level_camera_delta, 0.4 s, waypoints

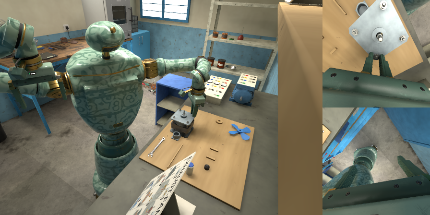R -392 317 497, 0 100 0, -86 0 -51, 110. L 187 514 722, 0 100 0, -15 0 99, 17. Base. Camera 633, 2 56 83, 100 -3 0

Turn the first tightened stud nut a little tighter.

R500500500 L497468495500490500500 B500500500
